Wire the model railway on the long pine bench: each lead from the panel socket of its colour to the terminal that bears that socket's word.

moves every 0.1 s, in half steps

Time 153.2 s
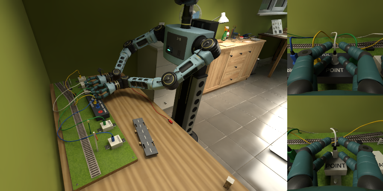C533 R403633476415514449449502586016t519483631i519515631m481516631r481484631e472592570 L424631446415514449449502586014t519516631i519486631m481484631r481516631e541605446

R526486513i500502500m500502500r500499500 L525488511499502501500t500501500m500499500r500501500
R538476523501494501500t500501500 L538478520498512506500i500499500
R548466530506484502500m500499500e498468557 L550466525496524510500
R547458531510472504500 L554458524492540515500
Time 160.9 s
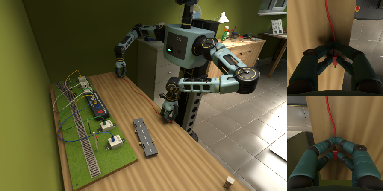C533 R452648549500600500415500448000t519496632i519506632m481511630r481489630e487566612 L537648413500600500585500553000t519503631i519494632m481489630r481510630e609574393

Rm500459467
hold
Rt500532476
hold
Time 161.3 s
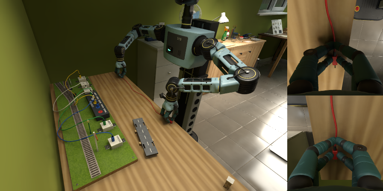C533 R452648549500600499415500448000t519497631i519506632m481511630r481489630e487566612 L537648413500600500585500553000t519503631i519494632m481489630r481510630e609574393

hold
R503482500 L501482501
R503460500 L502458504
R503420497 L499420504
R505388497 L500388506
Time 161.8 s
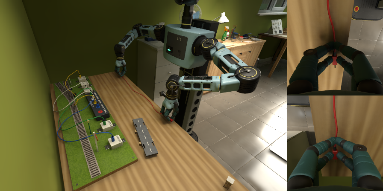C533 R452643549500600500415500448000t519497631i519506632m481510630r481489630e488565612 L537643413500600500585500553000t519503631i519494632m481489630r481510630e609572393

R508362494 L499364507
R507350493 L498352509
R506346490 L493348507
R499348483 L485348505
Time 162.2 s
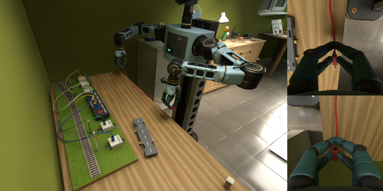C533 R453622547499600500415499448000t519497631i519506632m481510630r481489630e490561614 L536621414500600500584500553000t519503631i519494632m481489630r481510630e610567392

R477364466 L460362494
R449384449497500500500e440490444 L432382477501498501500e414502482
R425414433485508502500e441490442 L407414460508488515500
R408438426468518506500 L392440450517478532500
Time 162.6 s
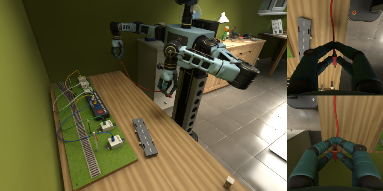C533 R446603541500600498414498448000t519497631i519506632m481510630r481489630e483560608 L528602412498600501584501555000t519503631i519494632m481489630r481510630e600567390

R404460425452526506500 L389462444528472547500
R404474428442528505500 L392476441536470556500
R407484430435528501500 L395486441540472563500
R407492433431526500500 L397492441542474567500
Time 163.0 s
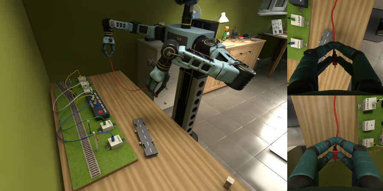C533 R431597529496596472408485463000t519497631i519506632m481510630r481489630e479560604 L510597404472595517573510567000t519503631i519494632m481489630r481510630e598568390

R409496437428524500500 L402496442541478568500
R413498441426522501500 L408498444539478570500
R418498445425524503500 L412498446535478572500
R419500447425526506500 L416500450531474573500
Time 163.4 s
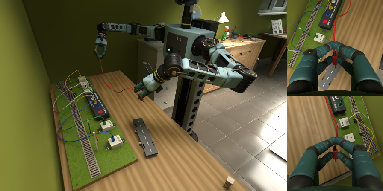C533 R418597518492579439405475481000t519497631i519506632m481510630r481489630e479563603 L494597396440573531561517578000t519503631i519494632m481489630r481510630e601571391

R422502449430530507500 L418502451528468573500
R425504449433532510500e498528493 L421504454525464571500
R428504452437536508500e495532488 L422506455525458568500
R432506453441540509500e493536483 L427508459523452564500
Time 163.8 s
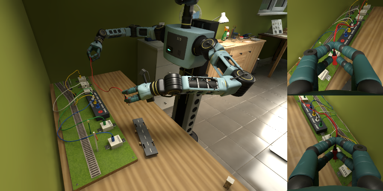C533 R406596509479551417405470506000t519497631i519506632m481510630r481489630e478567602 L480596390413541528539523589000t519503631i519494632m481489630r481510630e602578392

R435508456445544505500e493540481 L431510463527446559500
R442510457449546503500 L433512470529444555500
R447512461449550500500 L436512478530442551500
R451514462449554494500 L435512485530442548500
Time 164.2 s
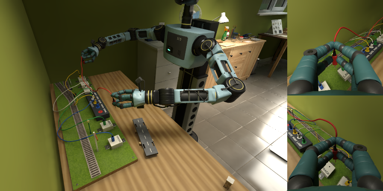C533 R395596501458526413410474535000t519497631i519506632m481510630r481489630e477574599 L468597384401510506507515599000t519503631i519494632m481489630r481510630e598589396

R459516468447556487500 L440512498527444542500e438560528
R466518475447556482500 L445512507522448533500e431550527
R475518480443554476500e516594455 L450512517514452520500e430532521
R481518483445552475500e516586452 L452512524509456508500
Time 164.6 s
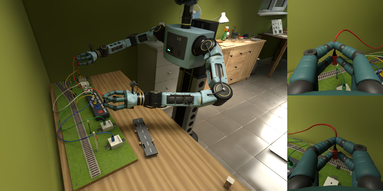C533 R388598497436507423423494564000t519497631i519506632m481510630r481489630e478586593 L459597383403492478478501598000t519503631i519494632m481489630r481510630e589597400

R485518487459550480500e505554456 L450514541505456491500
R491522489481546488500e492522464 L445518561503456479500
R501532496508540494500 L444528590505462467500
R510546501527532497500 L444540611508468464500
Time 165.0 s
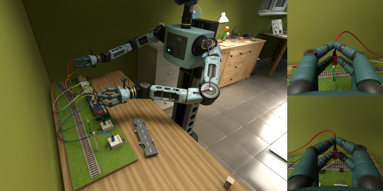C533 R386602495419502441441511580000t519497631i519506632m481510630r481489630e477592588 L451600391410498456456501590000t519503631i519494632m481489630r481510630e576598403

R513566506531520493500 L446558618508480470500
R513582509525510487500 L453574610509490478500
R512586508516504488500 L464580588506498487500
R510580504509502490500 L474578565504500493500e460524548
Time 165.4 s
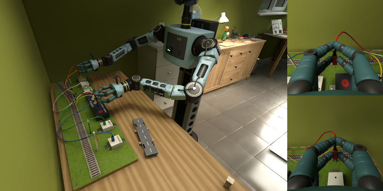C533 R387613496415514449449502586000t519497631i519506632m481510630r481489630e476591587 L443611407415513449449504586000t519503631i519494632m481489630r481510630e563602412

R509568502 L485566541
R507552501 L493552526t500470477
R504534501 L498534514
hold
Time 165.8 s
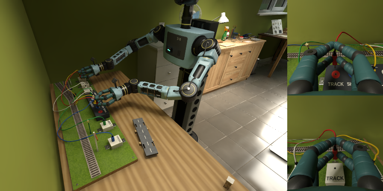C533 R388623496415517450449502586000t519497631i519506632m481510630r481489630e478594585 L440620413415514449449504586000t519502630i519494632m481489630r481510630e560605417

hold
hold
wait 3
R504496498 L503496500
R504494498
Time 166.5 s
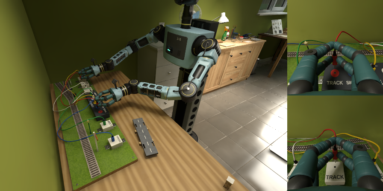C533 R388624496415518450449502586000t519497631i519506632m481510630r481489630e478595585 L440621413415514449449504586000t519502630i519494632m481489630r481510630e559605417

hold
hold
hold
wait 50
R506512500500500503500 L506512500499500501500
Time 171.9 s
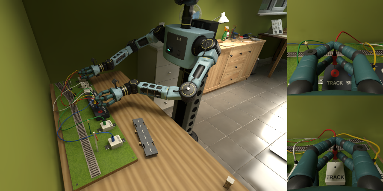C533 R388623496415517450449502586000t519497631i519506632m481510630r481489630e478595585 L440621413415514449449504586000t519502630i519494632m481489630r481510630e560605417

R508526500499498504500 L507526501497500503500
R508532500 L507534501
R506530500 L506532500
R503526500 L504526501
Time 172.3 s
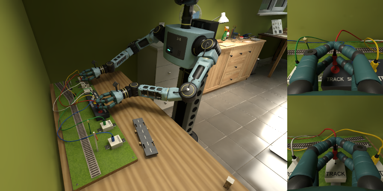C533 R389628496415516449449501586000t519497631i519506632m481510630r481489630e479598584 L441626413415513449449505586000t519502630i519494632m481489630r481510630e560607418

R506520500 L504520501
R504512501 L504514501
hold
L503504500
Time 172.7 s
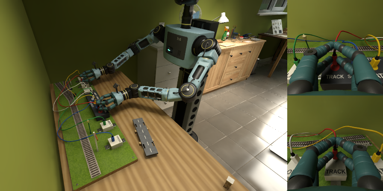C533 R389630496415515449449501586000t519497631i519506632m481511630r481489630e480599583 L441628413415512449449505586000t519502630i519494632m481489630r481510630e560608419

hold
hold
R504510501 L504508501
R507516501 L507514501
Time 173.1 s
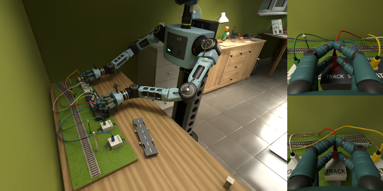C533 R389630496415515449449501586000t519497631i519506632m481510630r481489630e480599583 L441628413415512449449505586000t519502630i519494632m481489630r481510630e560608419

R509522502 L509520502
R509526502 L509524502500500500500
R504528501 L506526502
R503530500 L503528500
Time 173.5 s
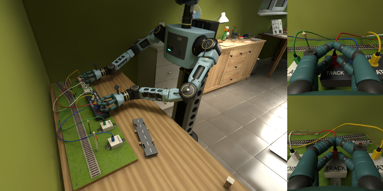C533 R390632497415514449449501586000t519497631i519506632m481511630r481489630e481601582 L442630414415511449449505586000t519502630i519494632m481489630r481510630e560609420

R501528499 L500526500
R501526499503500497500
hold
hold
hold
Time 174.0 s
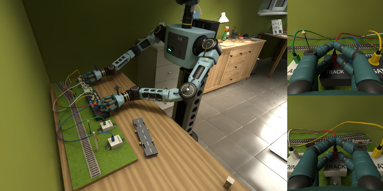C533 R390633497415514449449501586000t519497631i519506632m481511630r481490630e481602581 L442631414415510449449505586000t519502630i519494632m481489630r481510630e560609421

R501506499 L503504500
R503494500 L504494501
R503492500 L504492501e506494487
hold
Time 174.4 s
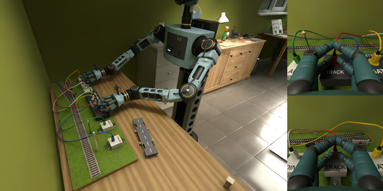C533 R390633497415515449449501586000t519497631i519506632m481511630r481490630e481601582 L442630414415512449449505586000t519502630i519494632m481489630r481510630e561609420

R504496501 L504496501
R504498501 L504498501
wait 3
R506500500t500528480i500460465m500463472r500538471 L506502503t500474481i500541464m500539470r500462471
R506502500t500512491i500476483m500477487r500524486 Lt500489492i500524483m500524486r500477487
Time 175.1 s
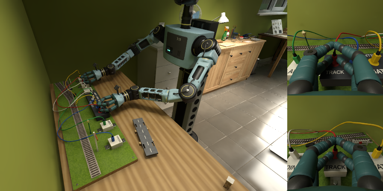C533 R390632497415515449449501586000t519497631i519506632m481511630r481489630e481601583 L442630414415512449449505586000t519502630i519494632m481489630r481510630e561608419

R507502501t500493498i500501496m500498498r500502498 Lt500507499i500499496m500503498r500499498
Rt500486500i500511499m500506501r500494500 L507502504t500514501i500489500m500495501r500507501
R507500504t500486501i500513500m500506501r500493500 L510502504t500514502i500489501m500494501r500507501
R509498505t500492502m500506501r500493501 L510498504t500509501i500491501m500495500r500507501
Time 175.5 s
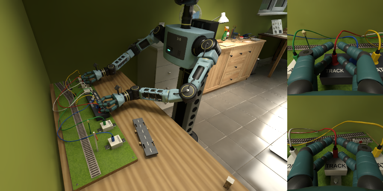C533 R391633497415516449449501586012t519485630i519513630m481515631r481485630e481601583 L443631414415512449449505586011t519515631i519487631m481485631r481515631e561609420

R513492509i500504501m500503501r500497501 L514494505t500503500m500497500r500503500
R521488513m500501500 L522488509m500499500
R536472526499500501500m500499500r500501500 L541476517500500503500t500499500m500501500r500499500
R549456541498500506500 L561460525498500506500
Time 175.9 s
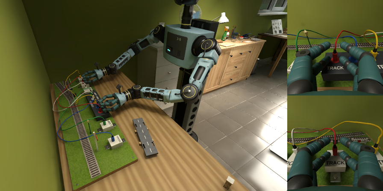C533 R393631499415516449449501586019t519483632i519518631m481518631r481482631e482599587 L445629416415512449449505586018t519518631i519483631m481482631r481518631e564609418

R560438556492500512500 L578440527492500512500
R563424562490500518500e526456579 L585426525490500518500e562496467
R559416560487500521500 L583420521487500521500
R550416555488500519500 L576420514488500519500
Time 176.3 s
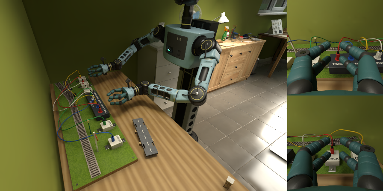C533 R402621508414508449449501586019t519483632i519518631m481517631r481483631e486593599 L457619420414504449449505586017t519517631i519483631m481483631r481517631e573609413

R538430545491500516500 L559432509492500515500
R526446531 L543448506494500510500
R515466519 L527468503
hold
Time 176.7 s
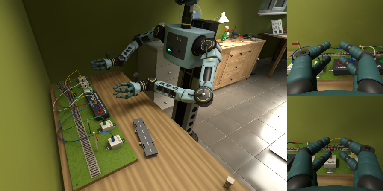C533 R407612514414500449449501586019t519483632i519518631m481517631r481483631e488586606 L465610421414497449449505586017t519517631i519483631m481483631r481517631e579608410

hold
hold
hold
hold
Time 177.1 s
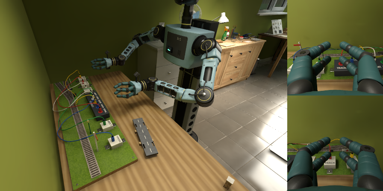C533 R407611514414500449449501586019t519483632i519518631m481517631r481483631e488586606 L466610421414496449449505586017t519517631i519483631m481483631r481517631e579608410

hold
R503500500
hold
hold
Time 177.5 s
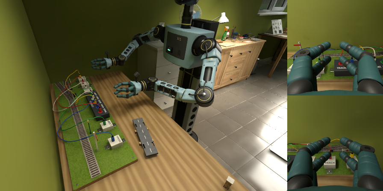C533 R407611514414500449449501586019t519483632i519518631m481517631r481483631e488586606 L466610421414496449449505586017t519517631i519483631m481483631r481517631e579608410

done
